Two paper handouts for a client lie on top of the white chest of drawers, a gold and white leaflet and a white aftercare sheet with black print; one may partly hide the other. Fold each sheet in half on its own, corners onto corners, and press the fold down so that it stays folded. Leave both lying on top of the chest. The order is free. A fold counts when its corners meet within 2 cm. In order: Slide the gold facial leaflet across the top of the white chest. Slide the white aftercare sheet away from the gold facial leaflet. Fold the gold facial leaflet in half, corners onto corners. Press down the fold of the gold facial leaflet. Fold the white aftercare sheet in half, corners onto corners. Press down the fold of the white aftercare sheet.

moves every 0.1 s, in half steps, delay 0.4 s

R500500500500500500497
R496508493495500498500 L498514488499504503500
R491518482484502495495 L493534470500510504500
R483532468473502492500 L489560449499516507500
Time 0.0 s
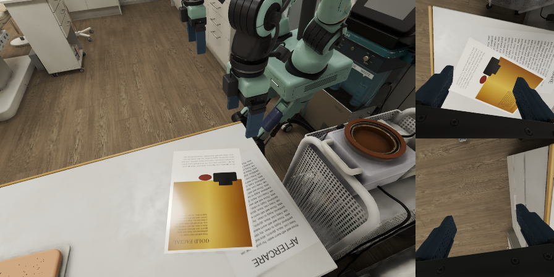C548 R487583434500600500532500405094e529511495 L517588343500600500532500405094e571515393

R478542457463502490495 L484580431498522510500
R474546450458502488500 L483590421498524513500
R471548450456504489494 L483594416498526513500
R471548450455504487500 L481598422498526513500
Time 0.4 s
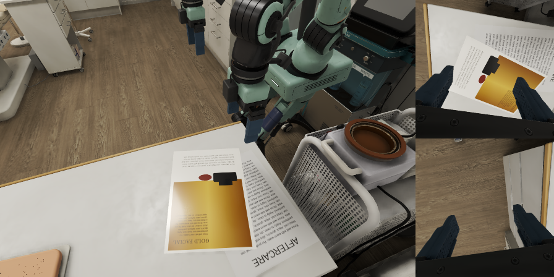C548 R487585432502600495532494405086e528511495 L517591340498600500529500404094e571516391

R473548449455504487495 L482602426498526513500
R473546449455502487500 L481600442497520511500
R473546449453502488495 L484590465
R472546451453502488500 L487572484
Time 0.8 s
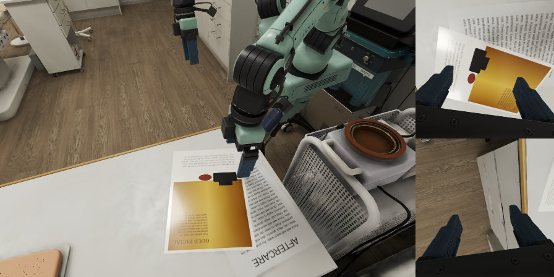C548 R482594423509595470529469409075e522515497 L514607326492600500514501401094e566526383

R470544452453504488495 L493550495
R470542452455504487500 L496534500
R470542452455504487495 L498524501
R470542452455504487500 L500518500
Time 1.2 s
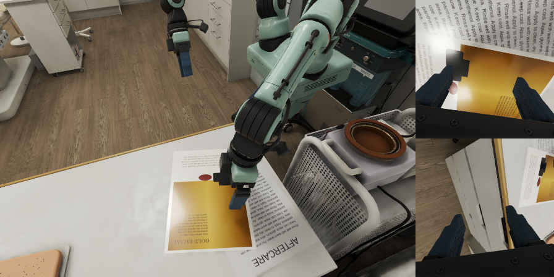C548 R478602414515583446524444421065e512522500 L511624317487599500504500400094e562541374

R470542452453504488495
R472542451453504488500
R474544450455502487500 L500500500
R485548449465502489500
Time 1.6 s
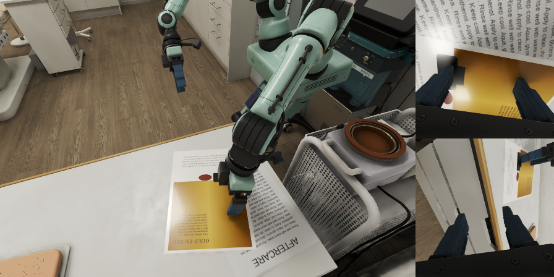C548 R473610406520564426518423438055e501536503 L510630317486599500504500400094e560545373

R497554447479502495500
R506546456
R507528474
R502510490
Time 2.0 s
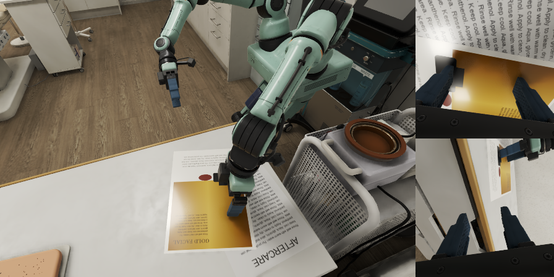C548 R468617397523540411510408461050e491557505 L511631317486599499504500400094e560545373

hold
hold
L500502500
L500506500
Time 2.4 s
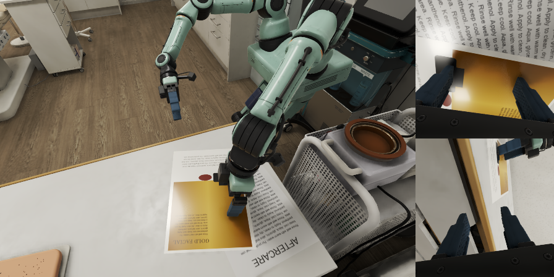C548 R469624390523535409508406466050e490570501 L511631317486599499504500400094e560545373

L500510500
L500510500
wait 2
R500508500 L492510515500498500500
R499514498 L483510532500494500500
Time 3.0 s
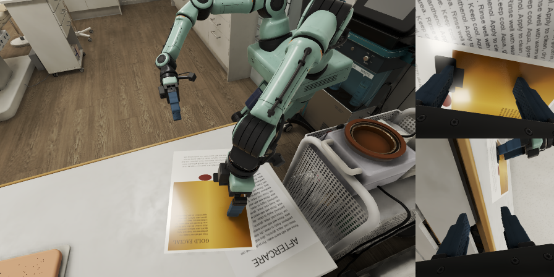C548 R469624390522535409508406466050e490570501 L510631317486599499504500400094e560546373

L468512555500490500500
L458512574500486500500
L453512583500484500500
L451512587500482500500
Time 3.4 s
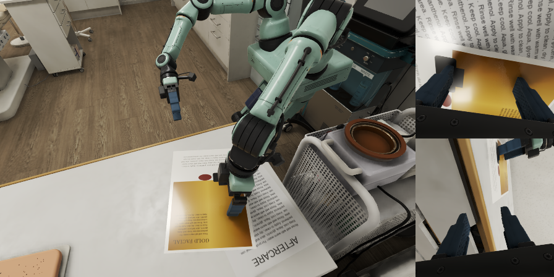C548 R469625390523535409508406466050e490571500 L510631318486599499505500400094e560544373

L451512587500482500500
L452512586500484500500
L459512573500486500500
L469512557500488500500
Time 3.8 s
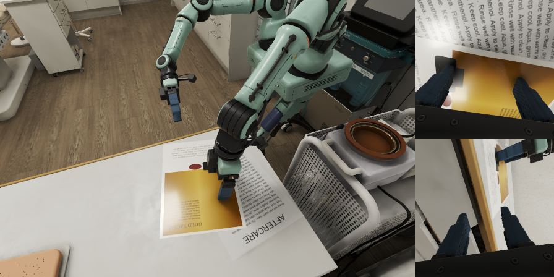C548 R469626390523535409508406467050e490571500 L502631331486599498514500401094e557538379

L480512535
hold
L497512508
hold
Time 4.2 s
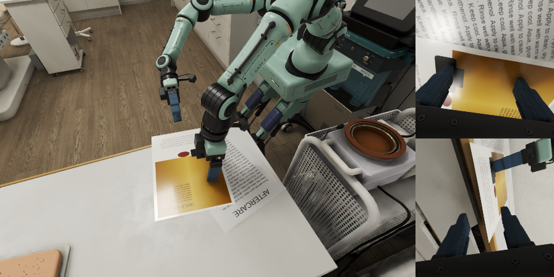C548 R469626390523535409508406467050e490571500 L495631342486599497522500402094e553535384

hold
R507512471500500500496
R513522443500500500490
R518528427
R513524434500500500496 L501510502501500497500
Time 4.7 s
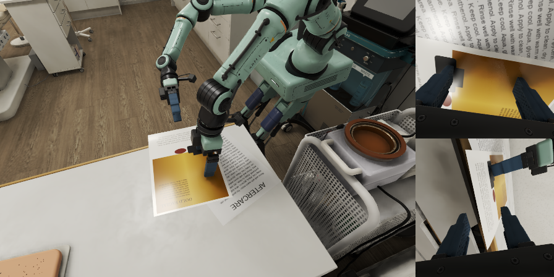C548 R469626390523535409509406466050e490571500 L493631345486599496524500403094e552534386

R511516451 L500502504
R506510465500500500474 L505494504500498500500
L521480509497492506500
R503502492500502500490 L542470512493484513500
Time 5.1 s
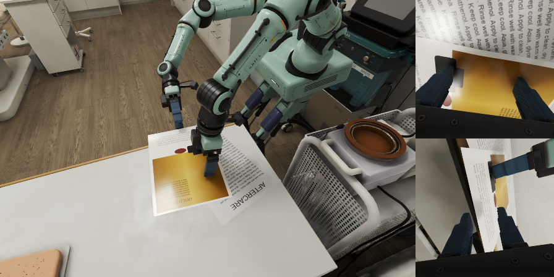C548 R471630380523535409509406467036e493577491 L493631345486599496524500403094e552534386

R500500500 L564474518491476518500
L576488521490470523500
R500500500500500500500 L582496523491468525500
L579500522490468523500
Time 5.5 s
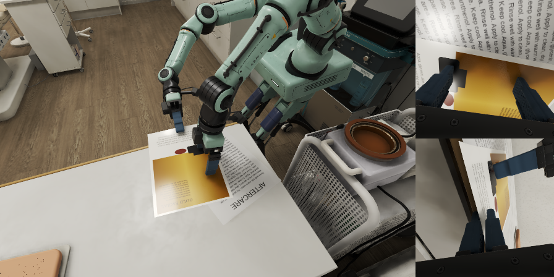C548 R472631375523534409509406467002e495579486 L495630346485599495527499404094e553532387

L554498517495478516500
L526500511
hold
L500502500500500500500
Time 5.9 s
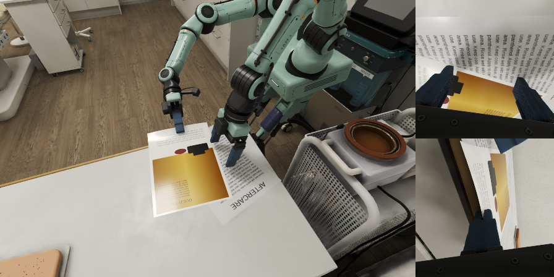C548 R472631375522534409508406467002e495579487 L508627350473595485544498410094e564519391

hold
hold
L530500509495488507500
L555502514492480515500
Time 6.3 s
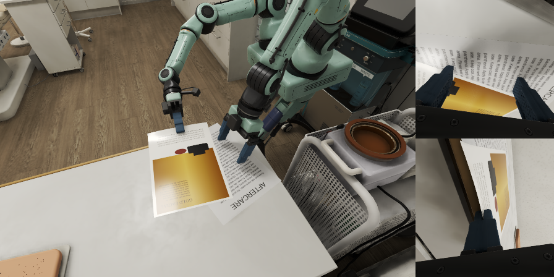C548 R473631375522534409508406467002e495579487 L513627352469593481550499413094e570515393

L552510513494480514500
R500498500 L529520507
R499482498504500500500 L505526502
R499458498507500501500 L500526500
R501426497513500502500 L500516500
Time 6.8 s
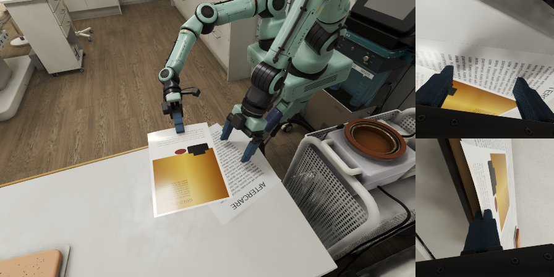C548 R473631375523534409508406467002e495579487 L519627354466591476556499417094e573512395

R504404495515500503500
R507386492516498505500
R509376491516498505500
R511368490518498504500
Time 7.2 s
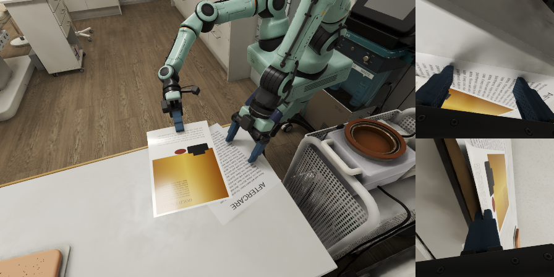C548 R472628375522536409508407465002e495576486 L520630354465590474559500419094e571514394

R511366490517498502500
R513366491515498503500
R516368492513498502500
R518374491511498503500
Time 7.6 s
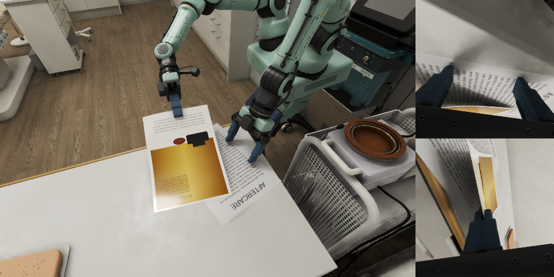C548 R473610374522545413511411457002e498558485 L520630354464590474559500419094e571514394

R518382491
R518402486
R519420485502498499500
R534438496499494498500
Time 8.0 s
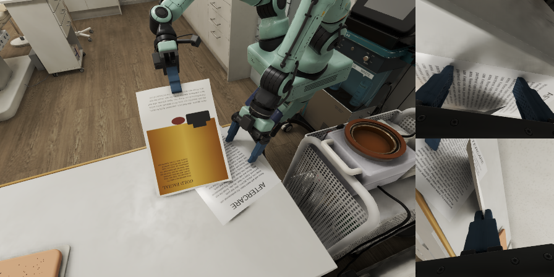C548 R476586373522553418513415449002e506543481 L520630354464590474559500419094e571514394

R552450509497492499500
R566456522496490500500
R566460526495490498500 L501514502
R547474521 L501518502
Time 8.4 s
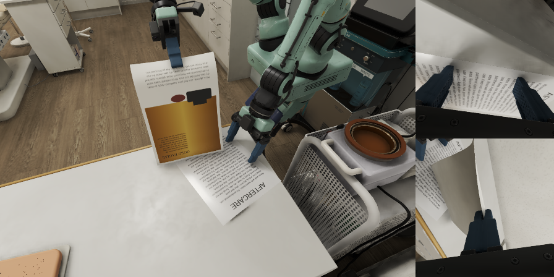C548 R479567371522556420515417446002e512538478 L520630354464590474559500419094e571514394

L497522499
L484522490502504499500
L463522481502508499500
L430522466502512499500
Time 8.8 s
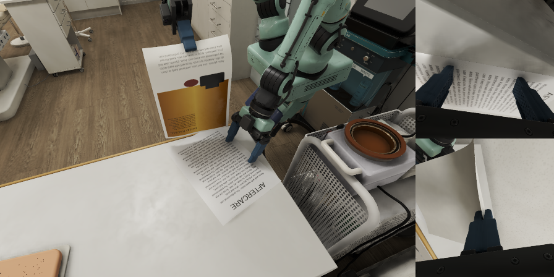C548 R489558374526554420517416449002e514529484 L520630354464590474559500419094e571514394

L409522455501516497500
L393522448502518499500
L392522444500518500500
L392522444500518500500
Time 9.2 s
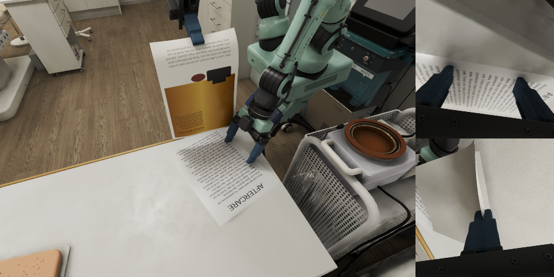C548 R492557376528553420517415450002e515526487 L518630353464590474557500418094e571515392

L390522445500518500500
L392522444500518500500
L392522444500518500500
L392522444502518499500
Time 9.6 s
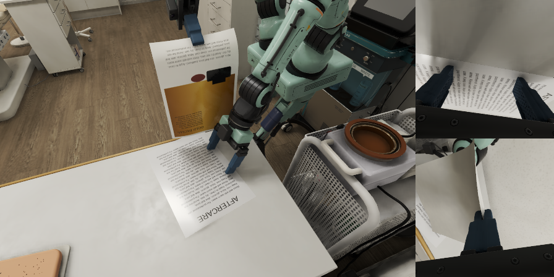C548 R492557376528553420517415450002e515526487 L502630344462590478549500413094e566523386

L393522448501518497500
L409522455500516500500
L430522466500512500500
L460522480
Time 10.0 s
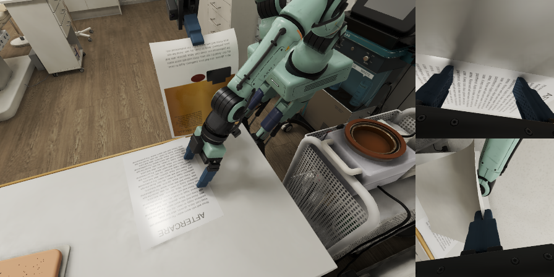C548 R492557376528553420517415450002e515526487 L483630334459590482539500408094e558536380

L477520491500504500500
L492510497
L496496500
L498486501
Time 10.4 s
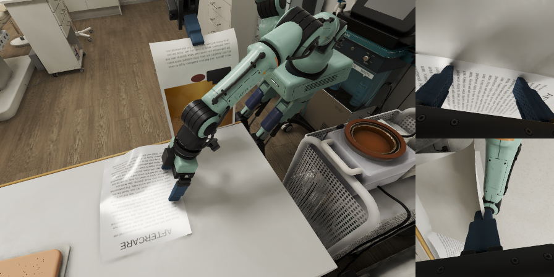C548 R492557376528553420517415450002e515526487 L467630325458590487530500405094e547557377

L499474503
L513458511502498495500
L528448524503496489500
R500500500 L551440537504494486500
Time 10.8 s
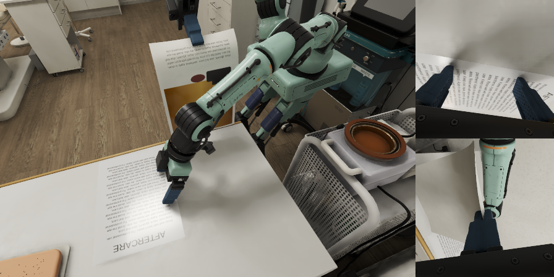C548 R492557376528553420517415450002e515526486 L465630324458590487529500404094e546558377

L572440546505494484500
L592450547504496486500
L605462544503498489500
L611472543504500491500
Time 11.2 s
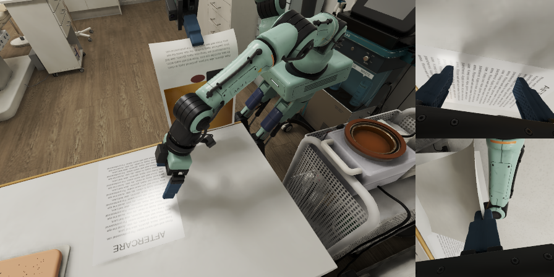C548 R492557375528553420517415450002e515526486 L467624326461591488530500405094e547553378

L613476543504500491500
L614478542503500489500
L613478540503500489500
L613478540504502491500
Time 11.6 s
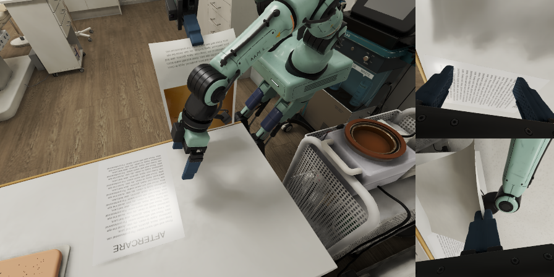C548 R492557375528553420517415450002e515526486 L481615334468594489533500405094e557534382

R500502500501500502500 L613476540504502491500
R502516495 L613476543503500492500
R504530486504500503500 L609476544503500492500
R507542478505500502500 L600480558503500492500
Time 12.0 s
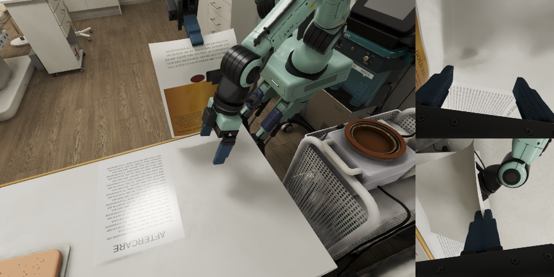C548 R492557375528553420517415450002e515526486 L501611342473596490533500406094e570519387

R510544468 L587484572503500494500
R514544454500500500500 L564490593
R519546442495500498500 L543494604
R522552430486500496500 L526496601
